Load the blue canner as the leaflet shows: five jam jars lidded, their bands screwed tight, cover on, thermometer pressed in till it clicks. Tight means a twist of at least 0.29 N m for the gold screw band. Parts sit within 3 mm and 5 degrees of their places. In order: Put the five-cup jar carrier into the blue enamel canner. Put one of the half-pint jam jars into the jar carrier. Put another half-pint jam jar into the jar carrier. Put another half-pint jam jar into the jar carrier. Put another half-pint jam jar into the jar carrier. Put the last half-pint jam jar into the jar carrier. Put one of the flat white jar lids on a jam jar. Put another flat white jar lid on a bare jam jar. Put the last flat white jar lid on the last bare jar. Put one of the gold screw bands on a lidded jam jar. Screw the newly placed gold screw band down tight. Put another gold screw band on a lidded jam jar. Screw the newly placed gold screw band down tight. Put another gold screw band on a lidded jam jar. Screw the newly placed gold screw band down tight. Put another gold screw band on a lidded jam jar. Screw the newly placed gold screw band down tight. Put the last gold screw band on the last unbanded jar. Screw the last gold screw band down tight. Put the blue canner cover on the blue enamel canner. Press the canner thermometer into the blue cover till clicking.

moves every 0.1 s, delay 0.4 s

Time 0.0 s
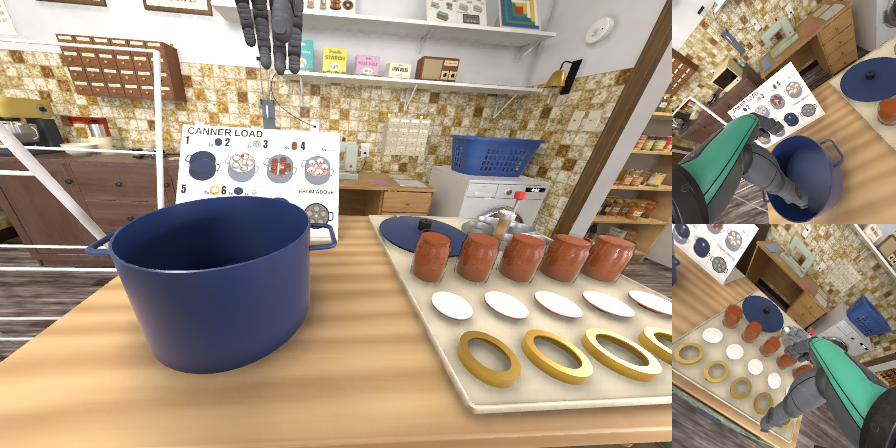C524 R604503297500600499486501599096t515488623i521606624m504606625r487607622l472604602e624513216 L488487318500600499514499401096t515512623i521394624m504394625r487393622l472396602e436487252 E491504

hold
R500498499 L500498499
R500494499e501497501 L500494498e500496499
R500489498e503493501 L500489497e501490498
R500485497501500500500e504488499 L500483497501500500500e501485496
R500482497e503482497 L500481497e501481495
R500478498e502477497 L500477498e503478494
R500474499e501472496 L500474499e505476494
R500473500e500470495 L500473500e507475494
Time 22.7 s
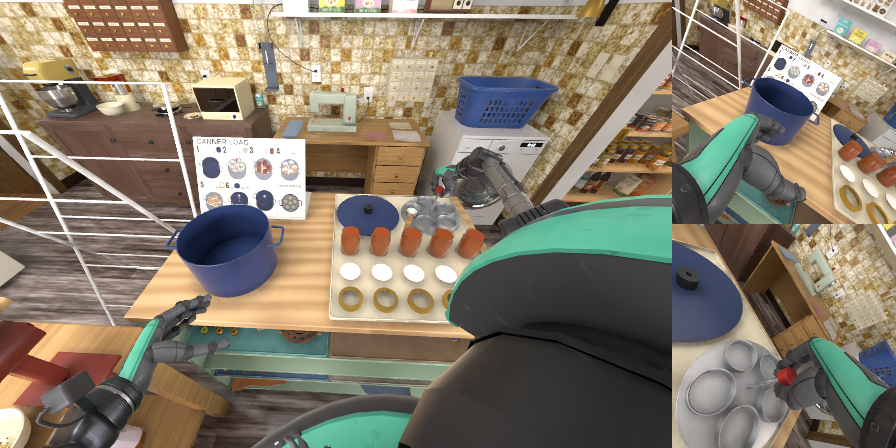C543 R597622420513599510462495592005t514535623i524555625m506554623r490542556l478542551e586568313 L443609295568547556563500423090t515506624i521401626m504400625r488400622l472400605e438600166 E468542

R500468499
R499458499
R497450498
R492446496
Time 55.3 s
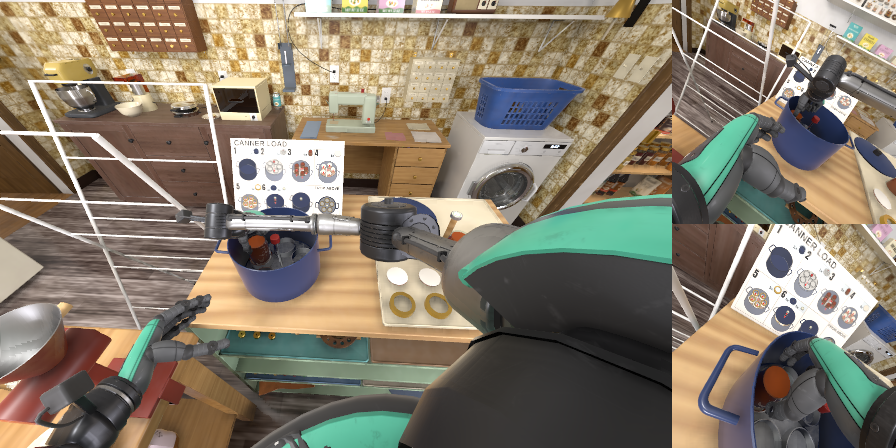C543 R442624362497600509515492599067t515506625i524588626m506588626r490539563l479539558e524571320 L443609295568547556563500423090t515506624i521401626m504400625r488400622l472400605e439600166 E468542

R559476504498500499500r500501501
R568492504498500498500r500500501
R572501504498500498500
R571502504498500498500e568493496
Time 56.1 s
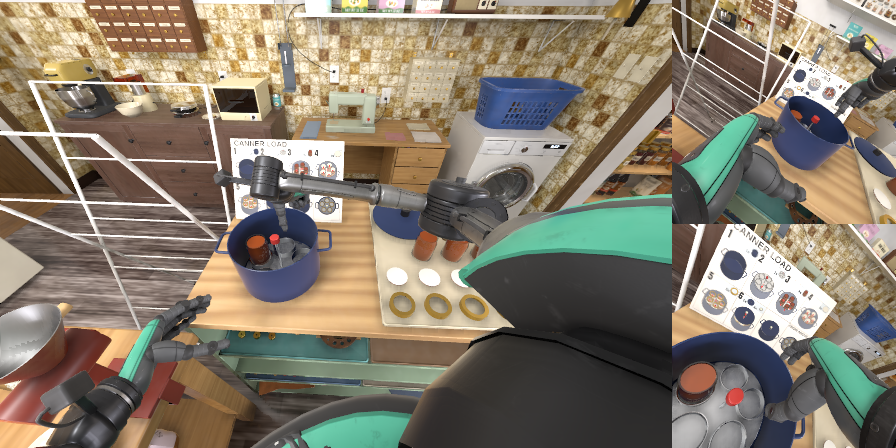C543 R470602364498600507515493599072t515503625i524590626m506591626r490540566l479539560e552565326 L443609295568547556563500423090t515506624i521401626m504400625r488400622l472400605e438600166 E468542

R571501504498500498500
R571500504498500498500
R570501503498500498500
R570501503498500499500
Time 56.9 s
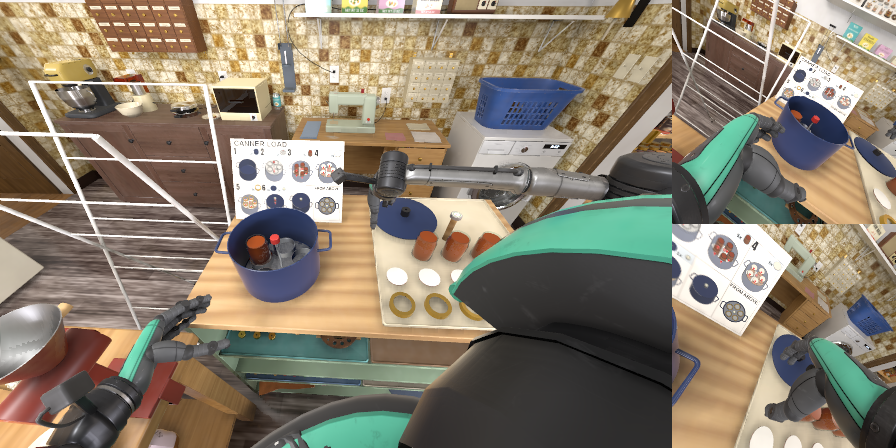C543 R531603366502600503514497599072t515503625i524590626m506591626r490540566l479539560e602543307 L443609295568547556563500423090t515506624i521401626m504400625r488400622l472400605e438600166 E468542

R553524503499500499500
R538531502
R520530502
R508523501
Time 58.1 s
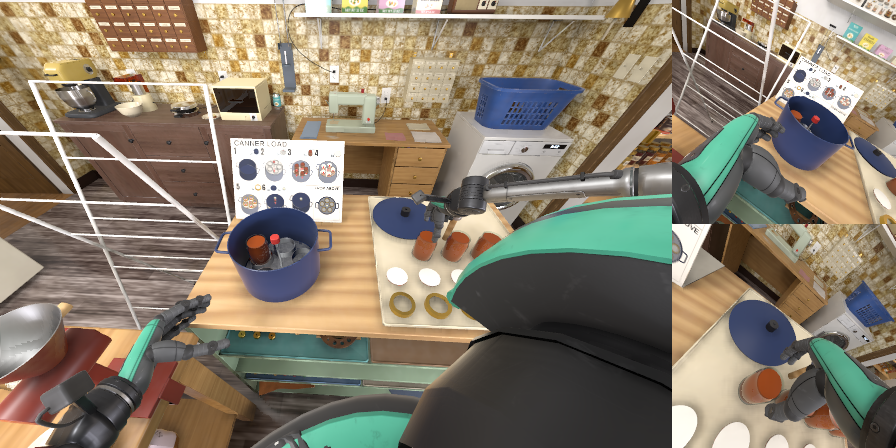C543 R573618368504600500514500599072t515503625i524590626m506591626r490540566l479539560e613524288 L443609295568547556563500423090t515506624i521401626m504400625r488400622l472400605e439600167 E468542

R499499500
hold
R499500501
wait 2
R501505500
R502511500
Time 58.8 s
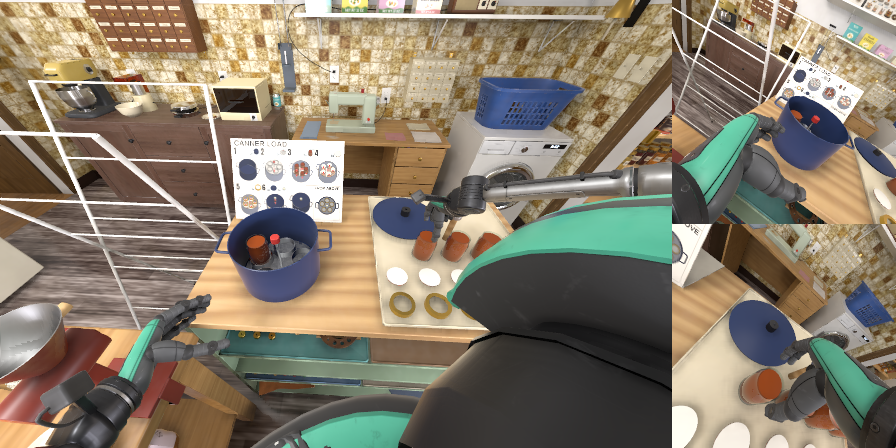C543 R573618368504600500514500599072t515503625i524590626m506591626r490540566l479539560e613524288 L443609295568547556563500423090t515506624i521401626m504400625r488400622l472400605e439600167 E468542

R502517501
R501518501t500502500i500499500m500497500
R501516501t500507500i500493500m500492500
R500512500t500511500i500490500m500488500
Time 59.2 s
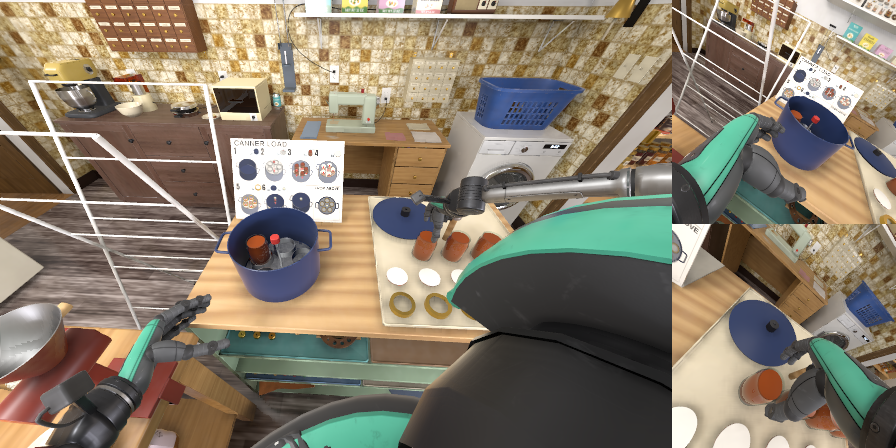C543 R573620369504600500514500599072t515503625i524590626m506591626r490540566l479539560e613524288 L443609295568547556563500423090t515506624i521401626m504400625r488400622l472400605e439600167 E468542

R500507500t500511500i500490500m500488500
Rt500510500i500489500m500493500
Rt500497500i500495500m500499500
Rt501503500i499498500m500497499
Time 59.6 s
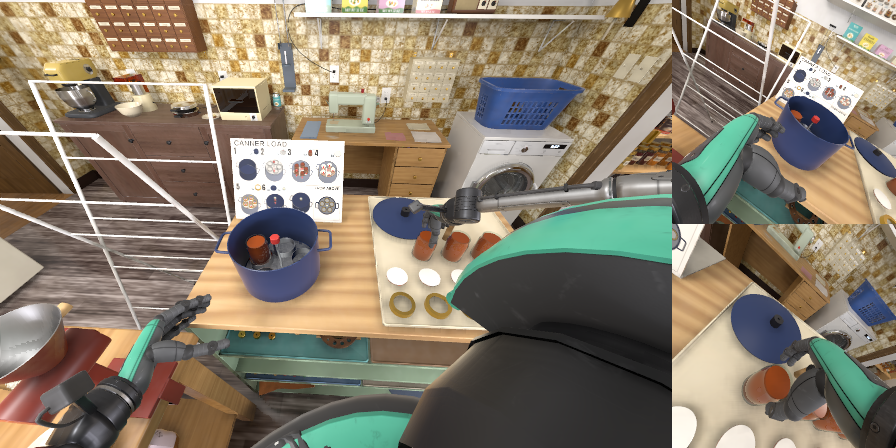C543 R574626369503600499514500599068t515505625i524589626m506588626r490540566l479539560e612527291 L443609295568547556563500423090t515506624i521401626m504400625r488400622l472400605e439600166 E468542

R500499500t501515498i499493498m500491497r500501498l500500498
R500491499t502528495i498489497m500487496r500500497l501500497
R500480499t502530494i499487497m500486496
R500464500t502531494i499485498m500484496r500500497l501501497
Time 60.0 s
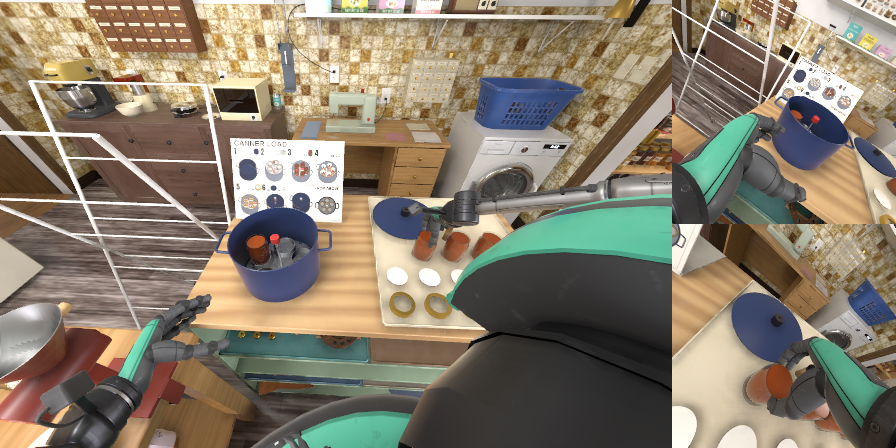C543 R574628369504600500514500599054t515510625i524579626m506579626r490540566l479539560e612528292 L443609295568547556563500423090t515506624i521401626m504400625r488400622l472400605e439600167 E468542

R500451500t502530494r500500497
R498439499l500500498
R492434497499498500500r500500497l500500498e504480476
R476439494499493500500
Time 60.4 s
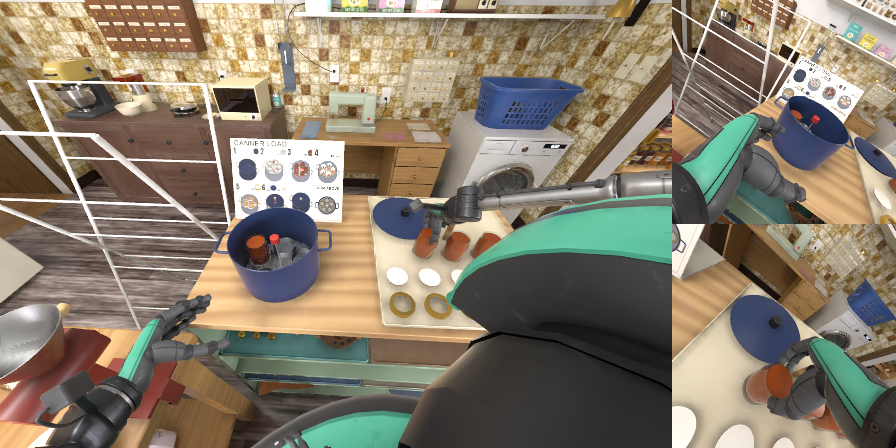C543 R574623368504600499514500599050t515513624i524578625m506578625r490540563l479539557e612527290 L443609295568547556563500423090t515506624i521401626m504400625r488400622l472400605e438600166 E468542

R458449491500488500500r500501497l500501498
R442465488500484500500
R434478487500481500500
R431489486499480500500r499501499l500501498
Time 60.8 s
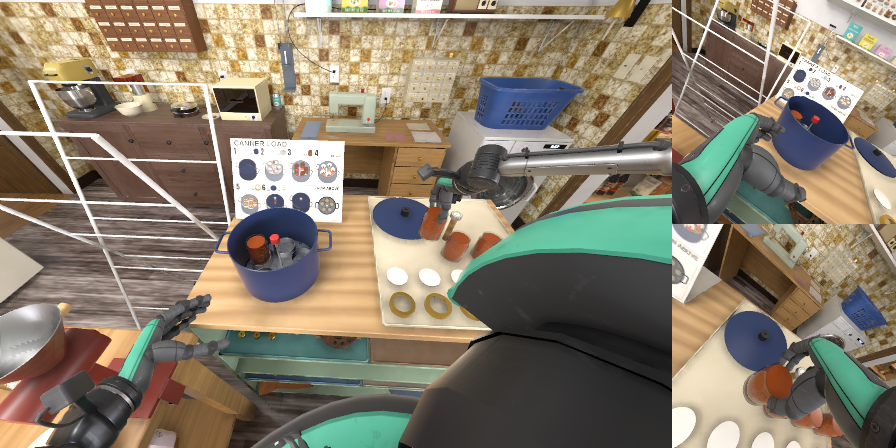C543 R572599368504600500513500599050t515512625i525577625m506577625r491540560l479540554e614518282 L443609295568547556563500423090t515506624i521401626m504400625r488400622l472400605e438600166 E468542

R431494486500480500500
R430497485500481500500
R430498485500481500500r500501499
R430499485500480501500
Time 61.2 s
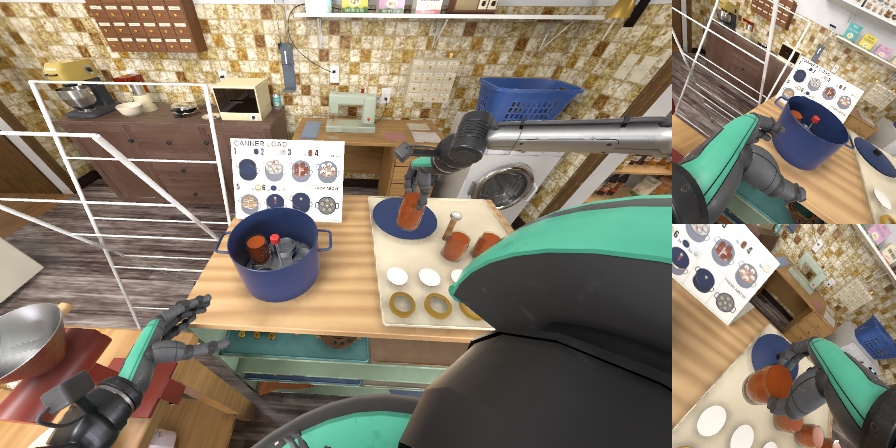C543 R548587364504600501489500599050t515512625i525577625m506577625r491541558l479541553e613519283 L443609295568547556563500423090t515506624i521401626m504400625r488400622l472400605e439600166 E468542

R430499486500480501500
R430499486500480500500e458547540
R430498485500480500500e450540537
R430498485500480500500e446533532
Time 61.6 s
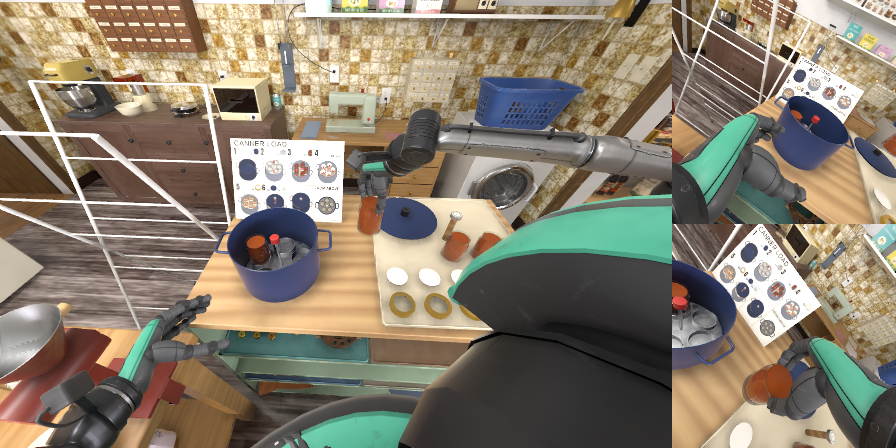C543 R524586358504600501466500594050t515512625i525577625m506577625r490542557l478541551e608532299 L443609295568547556563500423090t515506624i521401626m504400625r488400622l472400605e438600166 E468542

R430498484500481500500e443526528
R430498484500481501500
R431498485500481501500
R438499486500482501500
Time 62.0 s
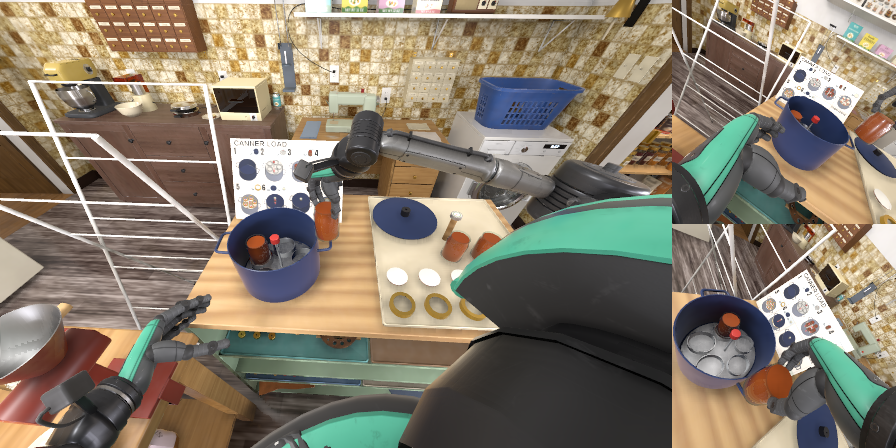C543 R492586352504600502438501578050t515512625i525577626m506577625r490542556l478541551e591551315 L443609295568547556563500423090t515506624i521401626m504400625r488400622l472400605e439600166 E468542

R446498488501484501500
R461499491501489501500
R474498494500493501500
R489499497500496501500
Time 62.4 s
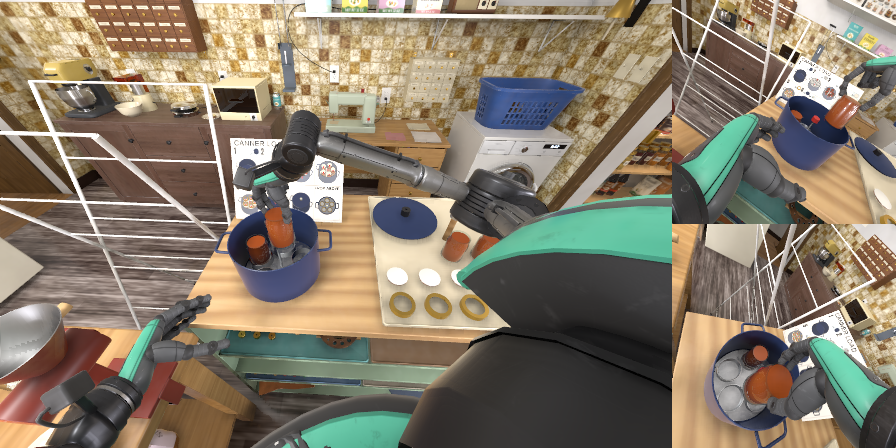C543 R464586346503600502419501559050t515512625i525577625m506577625r490542556l478541551e567560325 L443609295568547556563500423090t515506624i521401626m504400625r488400622l472400605e439600166 E468542

R497498499
hold
hold
hold
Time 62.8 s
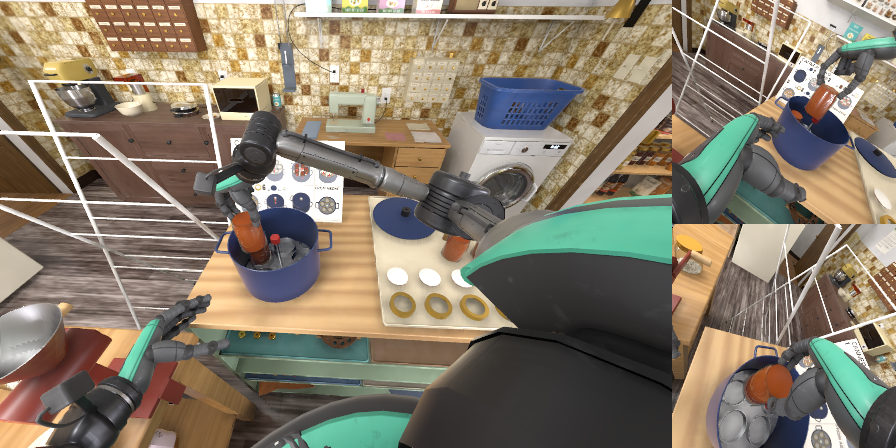C543 R449586343502600503411501546050t515512625i525577626m506577625r490542556l478541551e551562328 L443609295568547556563500423090t515506624i521401626m504400625r488400622l472400605e439600166 E468542

hold
hold
R500508500
R500518500
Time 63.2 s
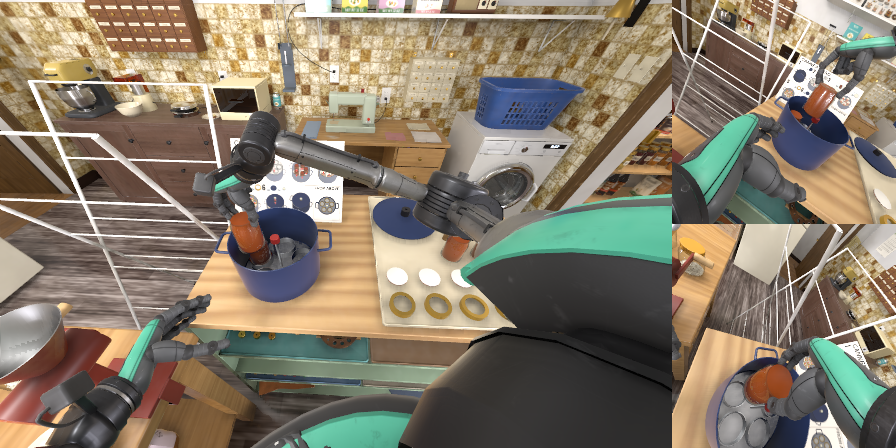C543 R448586343502600503411500545050t515512625i525577626m506577625r490542556l478541551e550562328 L443609295568547556563500423090t515506624i521401626m504400625r488400622l472400605e439600166 E468542

R500533500
R499543500
R500553499
R500554500e505517491
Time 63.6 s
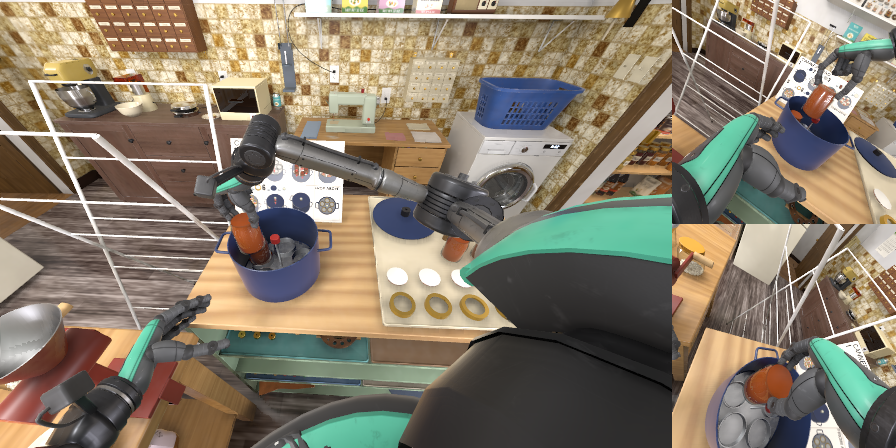C543 R448587343502600503411500545050t515512625i525577625m506577625r490542556l478541551e551563327 L443609295568547556563500423090t515506624i521401626m504400625r488400622l472400605e439600166 E468542

R500547499e503513493
R500535500500501500500
R500523499
R500516499
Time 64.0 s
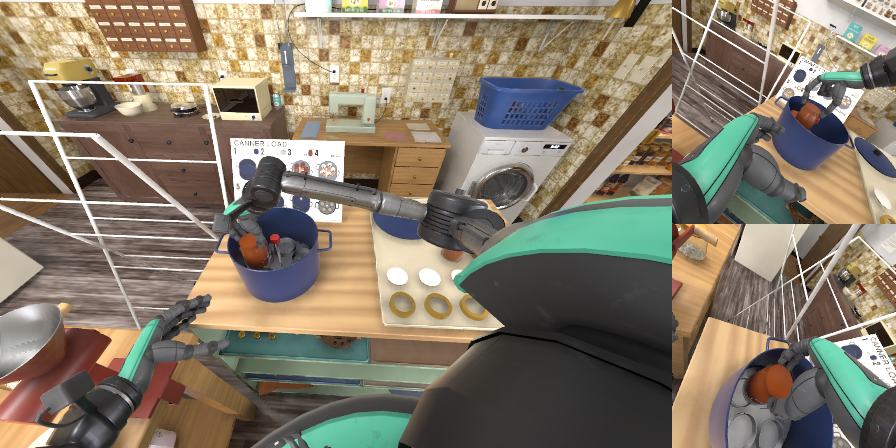C543 R448607343502600503411500545050t515512625i525577626m506577625r490542556l478541551e553569324 L443609295568547556563500423090t515506624i521401626m504400625r488400622l472400605e439600166 E468542

R500512500
R500512500
R500511500
R500510499
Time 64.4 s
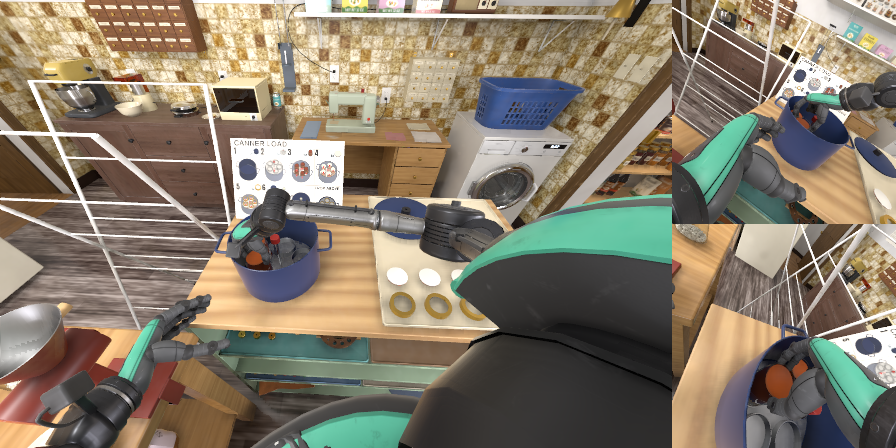C543 R448621343502600503411500546050t515512625i525577626m506577625r490542556l478541551e554574322 L443609295568547556563500423090t515506624i521401626m504400625r488400622l472400605e439600166 E468542

R500505500
hold
hold
Rt501516498i499493499m500492499
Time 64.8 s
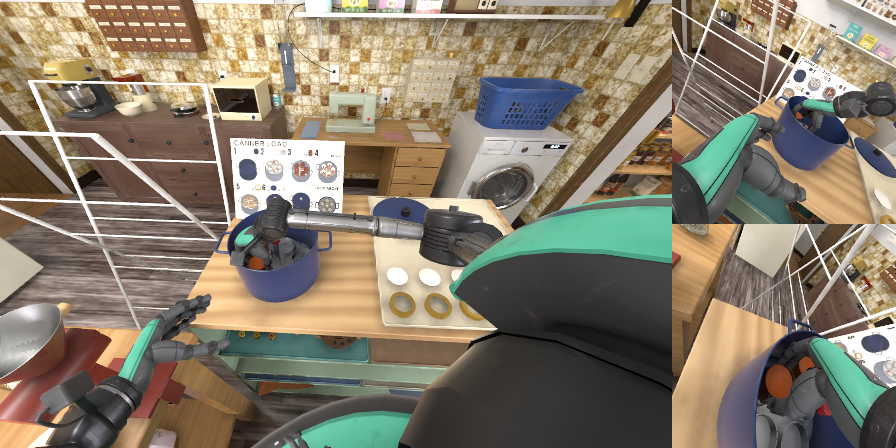C543 R448627343502600503411500546050t515512625i525577626m506577625r490542556l478541551e553576321 L443609295568547556563500423090t515506624i521401626m504400625r488400622l472400605e439600166 E468542

Rt500499500i500499500m500499500
Ri500501500m500501500
Rt500499500i500502500m500502500
Rt500499500i500502500m500502500
Rt500498500i500503500m500503500
Rt500493500i500508500m500508500r500500503l500500502
Rt500496500i499507500r500499504l500499503
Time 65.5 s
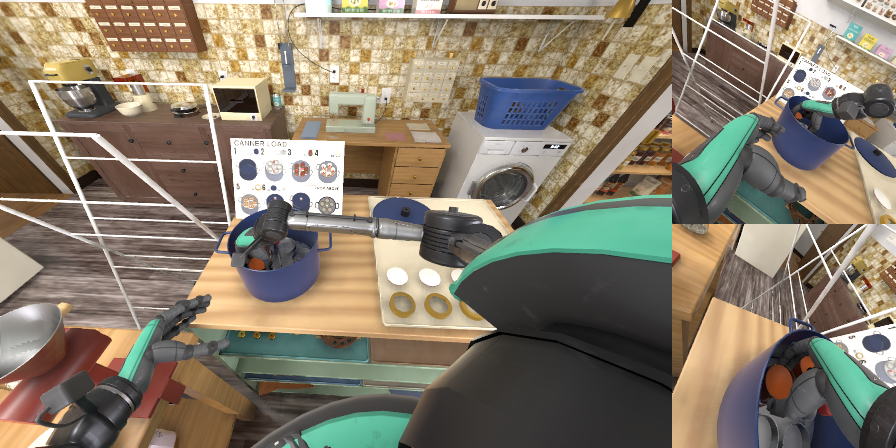C543 R448627343502600503411500546054t515510625i525579626m506579626r490542556l478541551e553577320 L443609295568547556563500423090t515506624i521401626m504400625r488400622l472400605e439600166 E468542

Rt500498500r500497504l501498506
R500497500t500501500r500499505
R500488500l500500503
R500477500r500500504l500500502
R501461500r500500502l500500502
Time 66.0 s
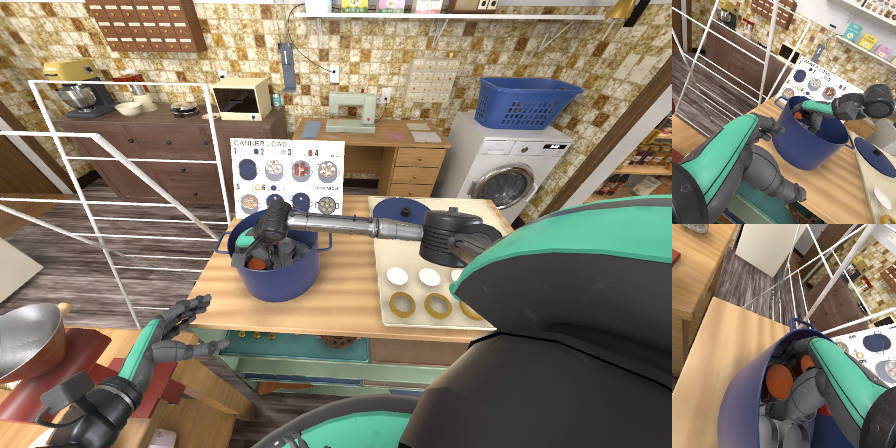C543 R448628343502600503411500546067t515505625i524587626m506587626r490542559l478541553e553577320 L443609295568547556563500423090t515506624i521401626m504400625r488400622l472400605e439600166 E468542

R506449500r500500502l501499502
R523449504l500500501
R543459507501500499500t500497500i500503500m500503500r500500501l500500501e539477504
R560477510502500499500e557477496
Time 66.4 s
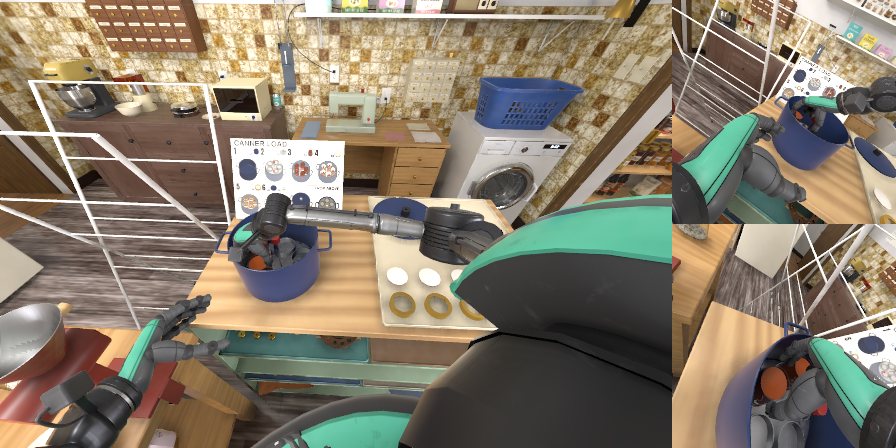C543 R448622343502600503411500546066t515506625i524587626m506588626r490540564l478540558e553575321 L443609295568547556563500423090t515506624i521401626m504400625r488400622l472400605e439600166 E468542

R569492511502500499500e564475488
R573501512501500498500
R573501512501500498500
R572501511501500498500
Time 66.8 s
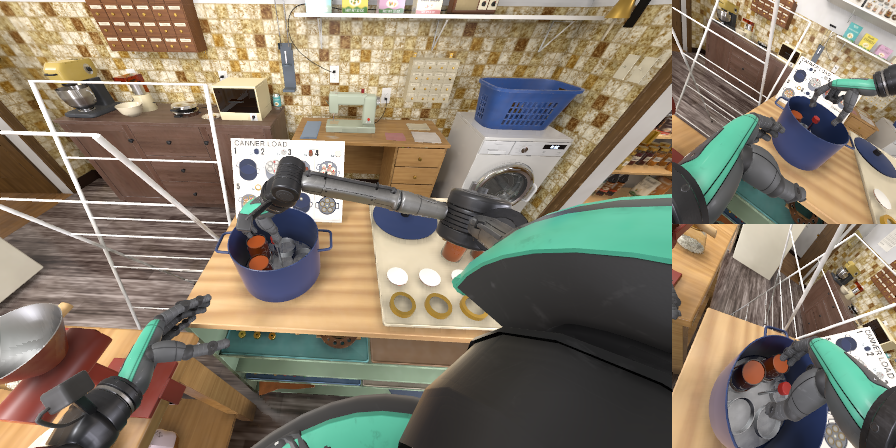C543 R460603345502600505411500546069t515505625i524589626m506589626r490540566l478539559e562568324 L443609295568547556563500423090t515506624i521401626m504400625r488400622l472400605e439600167 E468542

R572501511502500498500
R572501511
R572501512501500498500
R572501512502500498500
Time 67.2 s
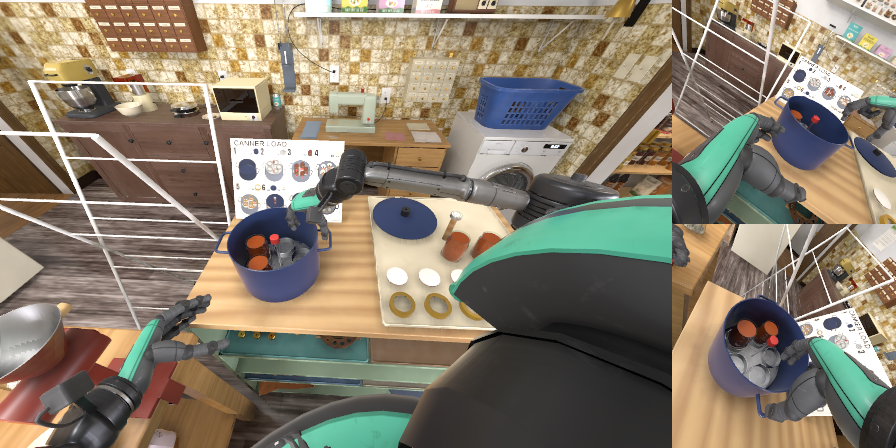C543 R488602350503600508411499546072t515503625i524590626m506590626r490540566l478539560e587557316 L443609295568547556563500423090t515506624i521401626m504400625r488400622l472400605e438600166 E468542

R571501511
R571501511502500499500e513463463
R571501512e510477467
R571500512501500498500e509487470
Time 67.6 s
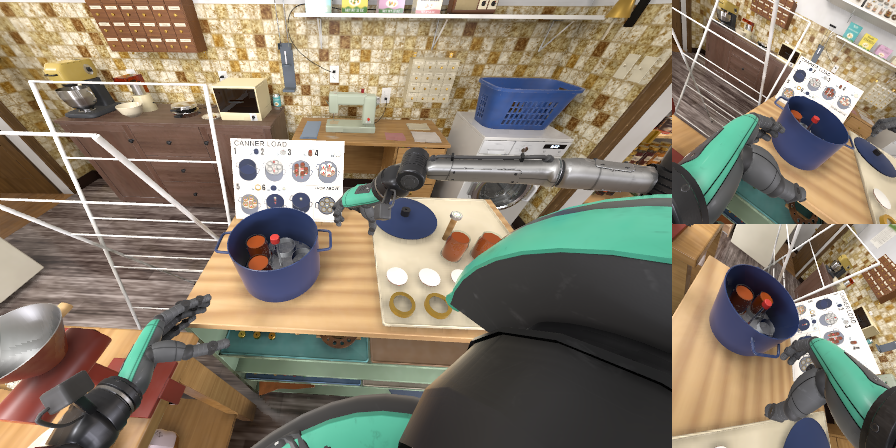C543 R514603354505599510411500546072t515503625i524590626m506590626r490540566l478539560e606536301 L443609295568547556563500423090t515506624i521401626m504400625r488400622l472400605e438600167 E468542

R572501511502500498500e509495471
R571501511502500498500e509504475
R571502511502500499500
R569506511501500499500
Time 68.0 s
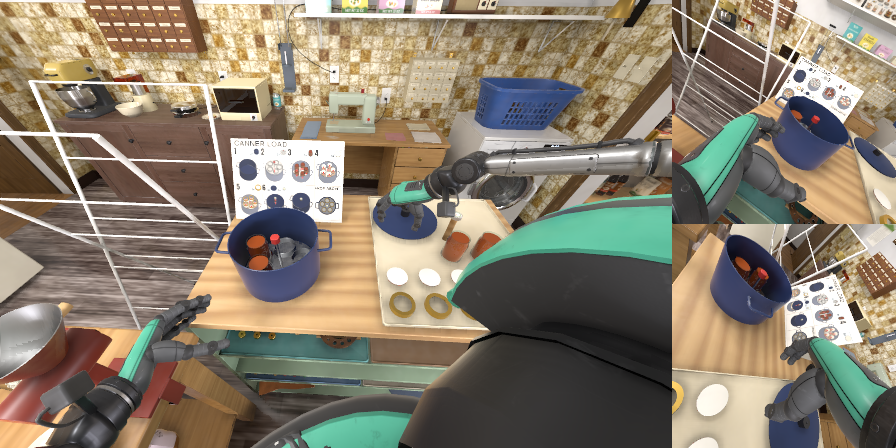C543 R547603359506599513412499547072t515503625i524590626m506590626r490540566l478539560e613520286 L443609295568547556563500423090t515506624i521401626m504400625r488400622l472400605e439600167 E468542

R567513511502500498500
R555524509
R540532507
R521531504
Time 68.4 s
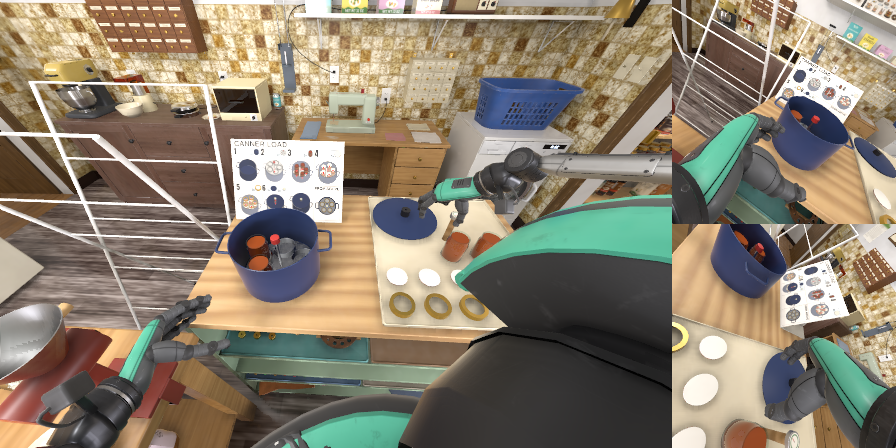C543 R576604364508598516412499547072t515503625i524590626m506590626r490540566l478539560e616521275 L443609295568547556563500423090t515506624i521401626m504400625r488400622l472400605e438600167 E468542

R508524502
R501513500
hold
hold
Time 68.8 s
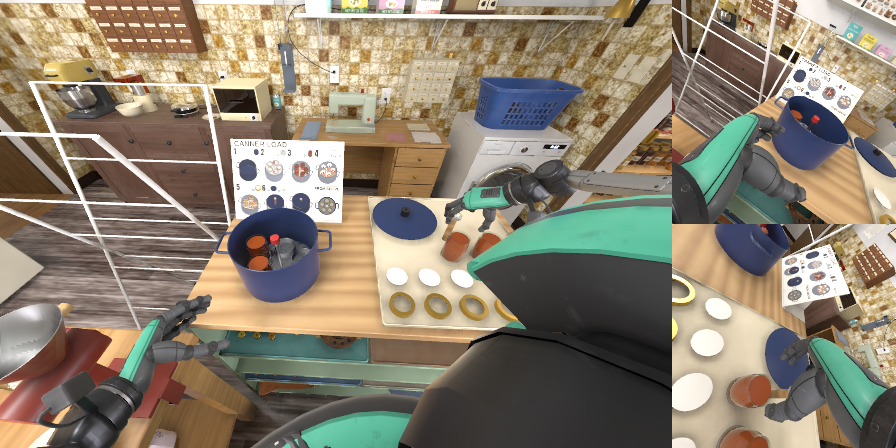C543 R595612367509598518412500548072t515503625i524590626m506590626r490540566l478539560e617528275 L443609295568547556563500423090t515506624i521401626m504400625r488400622l472400605e438600167 E468542

hold
hold
R501509501
R502517502t500501500i500498500m500497500
